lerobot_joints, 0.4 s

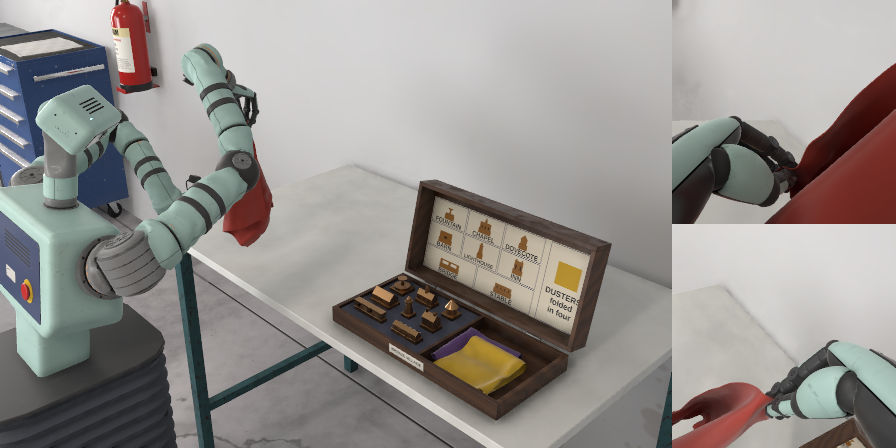R joints 114 17 -35 68 101 -145 114, 555 58 391, 10 0 -100, 100 0 10, 0, tips 12 37 105, 19 42 106, 3 41 106. L joints 108 56 -109 129 149 111 -9, 563 109 190, 81 -56 -17, -57 -82 0, 0, tips 13 -44 101, 19 -47 105, 4 -43 104. Torso joints 202. Base. Camera -414 -1411 953, 58 69 -43, 76 -66 -3
{"right_j1.pos": 114.1, "right_j2.pos": 16.6, "right_j3.pos": -35.4, "right_j4.pos": 68.2, "right_j5.pos": 101.4, "right_j6.pos": -145.4, "right_j7.pos": 113.8, "right_grip.pos": 0, "right_thumb_x.pos": 12.3, "right_thumb_y.pos": 37.4, "right_thumb_z.pos": 105.2, "right_index_x.pos": 19.4, "right_index_y.pos": 42.4, "right_index_z.pos": 105.6, "right_middle_x.pos": 3.4, "right_middle_y.pos": 40.5, "right_middle_z.pos": 106.4, "left_j1.pos": 107.8, "left_j2.pos": 55.5, "left_j3.pos": -109.3, "left_j4.pos": 128.9, "left_j5.pos": 148.6, "left_j6.pos": 111.0, "left_j7.pos": -9.5, "left_grip.pos": 0, "left_thumb_x.pos": 12.6, "left_thumb_y.pos": -43.7, "left_thumb_z.pos": 100.5, "left_index_x.pos": 19.2, "left_index_y.pos": -46.7, "left_index_z.pos": 105.2, "left_middle_x.pos": 3.6, "left_middle_y.pos": -42.7, "left_middle_z.pos": 104.1, "t1.pos": 202.3, "forward.pos": 0.0, "left.pos": 0.0, "turn_left.pos": 0.0}

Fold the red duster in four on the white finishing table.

{"right_j1.pos": 114.1, "right_j2.pos": 16.6, "right_j3.pos": -35.4, "right_j4.pos": 68.2, "right_j5.pos": 101.4, "right_j6.pos": -145.4, "right_j7.pos": 113.8, "right_grip.pos": 0, "right_thumb_x.pos": 14.3, "right_thumb_y.pos": 56.4, "right_thumb_z.pos": 97.9, "right_index_x.pos": 16.0, "right_index_y.pos": 28.5, "right_index_z.pos": 99.7, "right_middle_x.pos": 4.1, "right_middle_y.pos": 32.6, "right_middle_z.pos": 102.2, "left_j1.pos": 107.8, "left_j2.pos": 55.5, "left_j3.pos": -109.3, "left_j4.pos": 128.9, "left_j5.pos": 148.6, "left_j6.pos": 111.0, "left_j7.pos": -9.5, "left_grip.pos": 0, "left_thumb_x.pos": 17.2, "left_thumb_y.pos": -64.0, "left_thumb_z.pos": 87.2, "left_index_x.pos": 16.4, "left_index_y.pos": -26.3, "left_index_z.pos": 94.6, "left_middle_x.pos": 4.0, "left_middle_y.pos": -35.4, "left_middle_z.pos": 100.0, "t1.pos": 202.3, "forward.pos": 0.0, "left.pos": 0.0, "turn_left.pos": 0.0}
